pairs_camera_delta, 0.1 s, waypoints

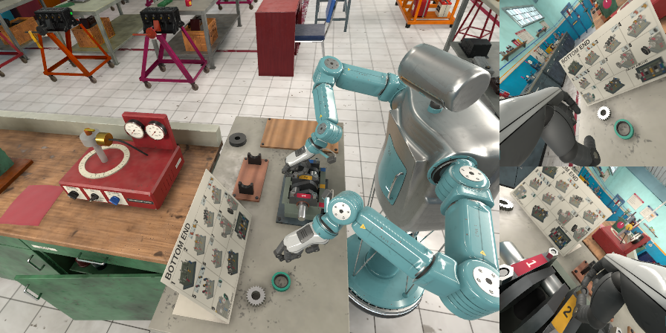R 174 38 1100, 6 72 70, -100 4 5, 6, tips 13 31 107, 18 61 109, 7 45 63. L 130 246 790, 8 71 70, 96 -24 13, 31, tips 16 -15 108, 16 -79 109, 6 -44 74. Base. Camera 938, -7 -71 -70

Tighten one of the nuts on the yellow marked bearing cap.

R: position x=+1 y=-1 z=+3 rotation rx=+0.1 ry=+0.7 rz=+0.0 grip=+2 thumb thumb_x=+0 thumb_y=-2 thumb_z=+0 index index_x=+0 index_y=+2 index_z=+0 middle middle_x=+0 middle_y=+0 middle_z=+0 | L: position x=+0 y=+0 z=+1 rotation rx=+0.1 ry=+0.4 rz=+0.8 grip=-1 thumb thumb_x=+0 thumb_y=+0 thumb_z=+0 index index_x=+0 index_y=+0 index_z=+0 | base forward=+0 left=+0 turn_left=+0.0
